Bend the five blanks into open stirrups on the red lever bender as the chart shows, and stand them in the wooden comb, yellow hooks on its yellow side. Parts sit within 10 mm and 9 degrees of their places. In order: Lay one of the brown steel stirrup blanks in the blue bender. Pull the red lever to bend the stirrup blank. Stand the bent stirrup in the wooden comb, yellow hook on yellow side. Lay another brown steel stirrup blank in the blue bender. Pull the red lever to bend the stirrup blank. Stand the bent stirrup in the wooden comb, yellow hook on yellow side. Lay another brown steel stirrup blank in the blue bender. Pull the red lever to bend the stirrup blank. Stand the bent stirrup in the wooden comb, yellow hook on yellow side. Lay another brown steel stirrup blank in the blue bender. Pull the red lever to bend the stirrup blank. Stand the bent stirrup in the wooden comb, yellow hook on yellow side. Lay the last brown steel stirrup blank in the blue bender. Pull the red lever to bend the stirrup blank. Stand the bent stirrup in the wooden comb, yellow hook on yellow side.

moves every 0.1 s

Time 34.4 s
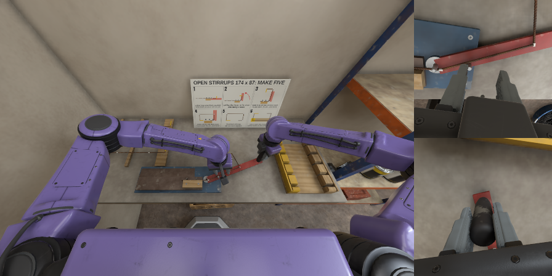C555 R571654332507600501532499405030e624567275 L518654309518598500598482498044e429579309 E500555

R457500577503477496500e447499560 L440500495e445495486
R451500573503477496500e444504554 L454501497e460495487
R444500569503477496500 L471502500e475499491
R438500566504477496500 Le487500495
R433500560504477497500
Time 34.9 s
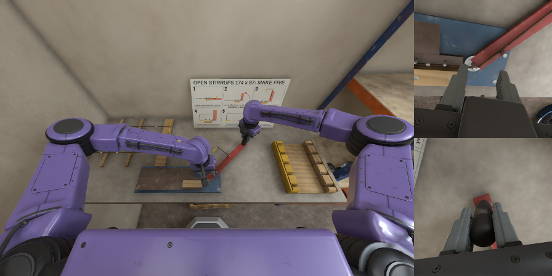C555 R554654358511599507560499420029e603569296 L503654307518598500598482498044e412577305 E500555

R429499554504477497500
R425499547504477497500e432514528
R426499538504477497500e432516521 L498500501
R421499533505477498500e431518516
R416499528504477498500
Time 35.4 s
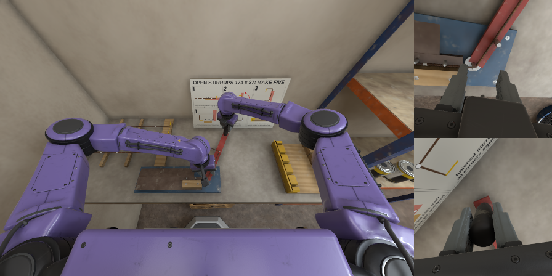C555 R529654374511598516582500443030e578574307 L503654307517599500599483498044e411577305 E500555

R411499521505477498500
R411499515504478498500
R423500507504482499500
R439500502503487499500
R458500499502492500500
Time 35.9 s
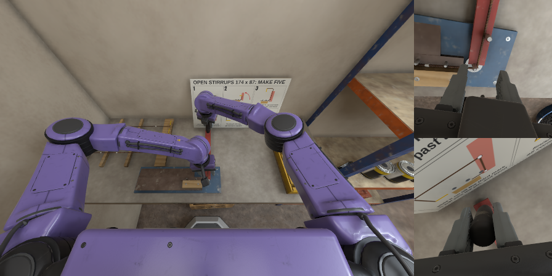C555 R506653379509597522593500464030e555578307 L503654307517599500599483498044e412577304 E500555

R476500498501497500500
R499500498499503501500e506502501
R520500497498510501500
R542500494497515501500
R561500490497520501500
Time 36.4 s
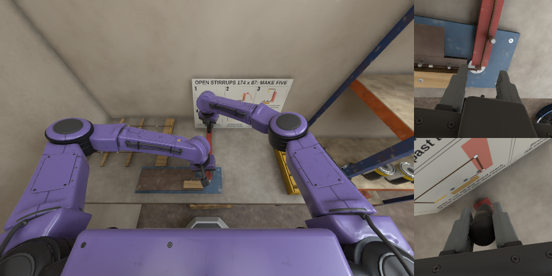C555 R511653378509597521591500458029e560578307 L504654306518598499598482498044e415577303 E500555

R574500484497522502500e564487499
R578500478496522502500e568489493 L504499498
R575500472496522503500
R569500467496522502500
R564500463496522502500 L499500500
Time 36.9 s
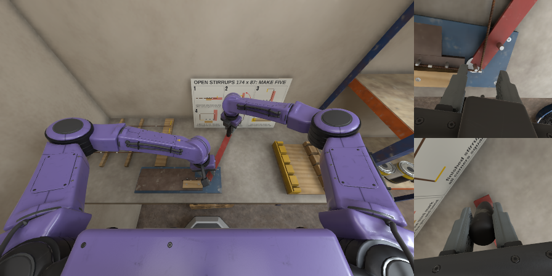C555 R536653370511598514576501435029e585572304 L504654306518598499598482498044e413577304 E500555

R561500458496522503500e559486475 L499500500
R558500453496522503500e558489470
R555500448496522503500e556492466
R551500444496522503500e554492461
R546500440497522503500e552494456
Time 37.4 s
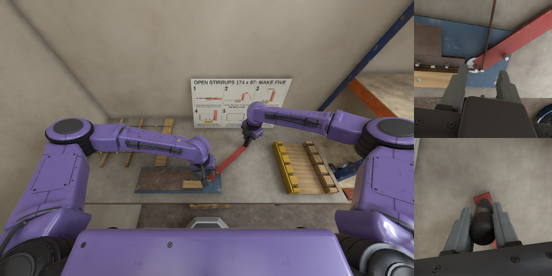C555 R561653350509599506550501413029e608567292 L504654307518598499598482498044e413577304 E500555

R541500436497522503500e549495452 L502502502
R536500433497522504500e547499447 L505505506
R531500431497522504500e544504443 L510509511
R525500429498522504500 L513514514
R519500427498522504500 L511519511
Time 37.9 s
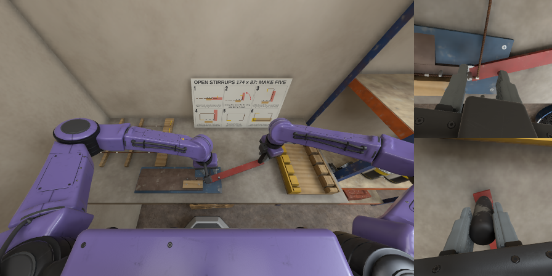C555 R574653323505600502521501402029e626567271 L507657310517598499598483498044e416579304 E500555

R514500428499521504500 L507523507
R508500436499518504500 L503523502
R503500449499514503500 L501521500
R501500468499509502500 L500516499
R500500483 L501511500
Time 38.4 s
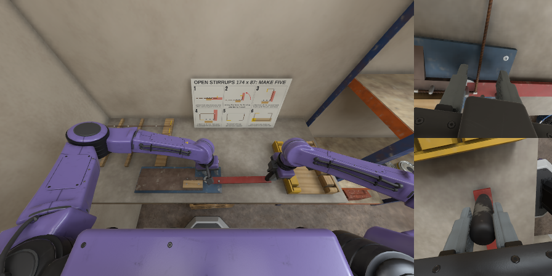C555 R576653303500600501500501400029e635573249 L508664311517598499598483498044e419583305 E500555

L507507500
L516503501e515506503
L529501500e528505506
L540500499e538506507
L547500499e545505507
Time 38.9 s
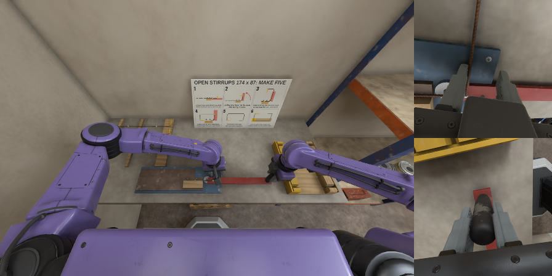C555 R576653301500600501498501400029e635573247 L517667311517598499598483498044e427585307 E500555

L549499499e547506505
L543499499e539507502
L533499499
L520499499
hold
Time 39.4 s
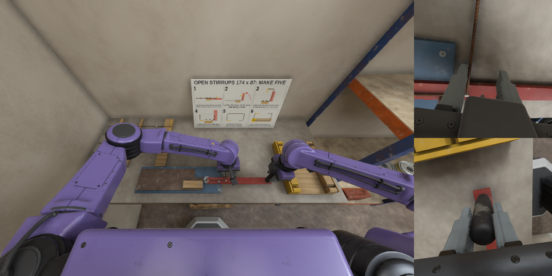C555 R576653301500600500498500400029e635573247 L531666311517599499599483498044e441587308 E500555

L504500500
hold
hold
hold
R500501500 L498491500
R500501502500499499500 L495482500
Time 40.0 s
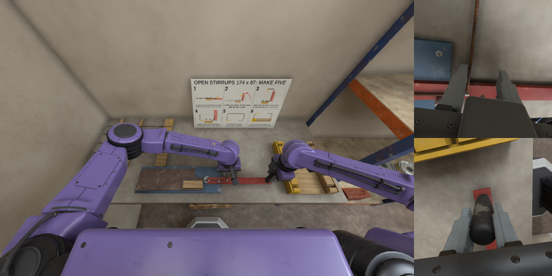C555 R576653301500600500498500400029e635573247 L532666311518598499598482498044e442587308 E500555

R500501513500496499500 L486470499e484481503
R500501527500492498500 L475465497e472478502
R497501546500486497500 L460471494e458479499
R493501562500482496500e478485559 L449481493e448486494
R487501574501479495500e470485567 L444491491e445490490
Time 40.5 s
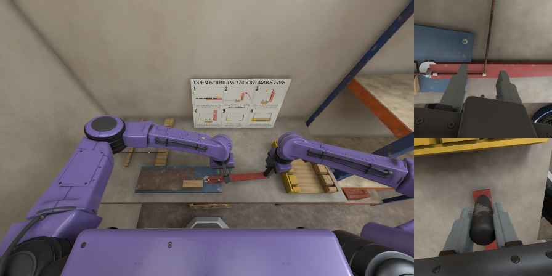C555 R576654312503600500511500401030e632570260 L521655310518598500598482498044e430580310 E500555

R480500585502478495500e462487571 L445497494e447494487
R471500589502477495500e456492569 L454501499
R463500586502477495500 L465502500
R456500580503476495500 L478501500
R450500574503476496500 L488501500
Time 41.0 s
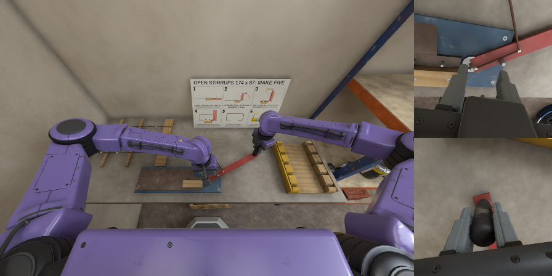C555 R567654341510599503541499409029e616567285 L504654307518598500598482498044e413578305 E500555

R444500569504477496500
R439500565504477496500e439510543
R433500560504477496500e436512538
R428500555504477497500e434516533
R425499548504477497500e432515528 L498501503
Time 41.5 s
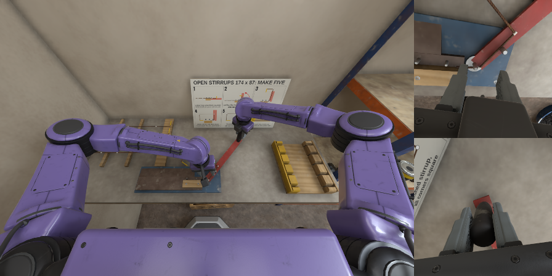C555 R550654362513599510565499424029e594570302 L503654307517599500598483498044e412578305 E500555

R421499542505478497500e430515523
R417499535505477497500e429515516
R414499529505477497500e429515510
R412499521505477498500e429514506
R413499514505478498500e430514501
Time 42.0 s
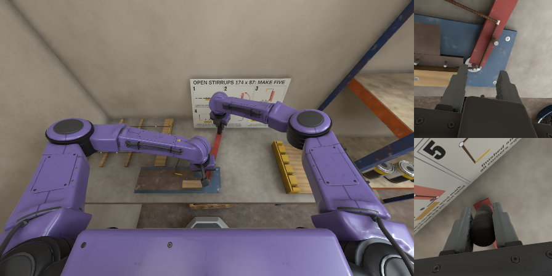C555 R520654377512597520587499451030e568576308 L503654307517599500599483498044e412578304 E500555

R424500507504482499500
R440500503503487499500
R459500500502492500500
R477500499501497500500
R500500498500503501500
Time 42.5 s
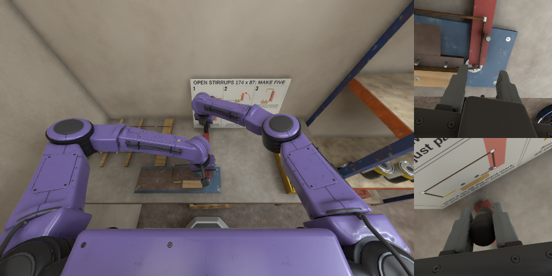C555 R503653379509596526594500467030e553579307 L503654307517599500599483498044e412578304 E500555

R521500497498509501500
R543500494497515501500e540491503
R561500490496520502500e553491502
R574500484496522502500e561489499
R577500478496522503500e566487494 L504499498
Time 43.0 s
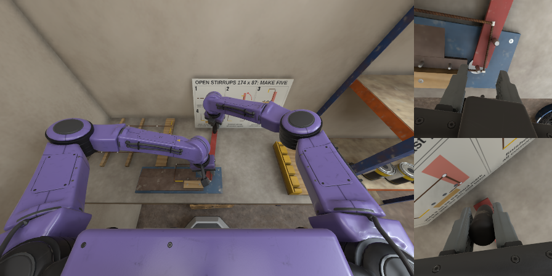C555 R520653376512597521586500450029e570575307 L504654306518598499598482498044e414578303 E500555

R575500472496522503500e566486488
R570500467495523503500e563486484
R565500462495523503500e562488479
R562500457496522503500
R558500452496522503500 L499500499
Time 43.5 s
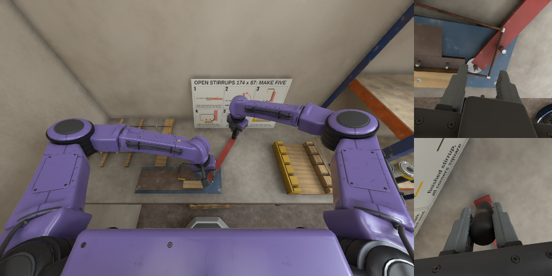C555 R547654364512599512567501426029e595570300 L504654306518598499598482498044e414578303 E500555

R555500448496522503500
R550500444496522504500e554491461
R546500440496522504500e553496456
R541500436497522504500
R536500433497522504500
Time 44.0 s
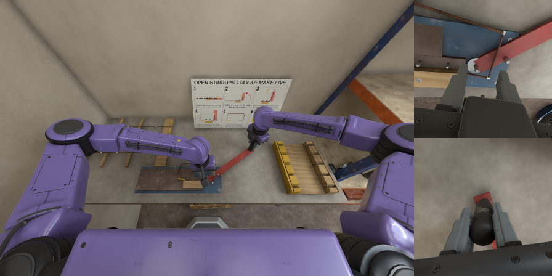C555 R564654345509599506544501410029e616566285 L504654306518598499598482498044e413578303 E500555

R530500430497522504500 L503502500501500503500
R525500428497522505500 L506505500501500506500
R519500427498522505500 L509509501500500510500
R513500427498521505500 L512511501500500512500
R507500436499518504500 L511511501500500512500
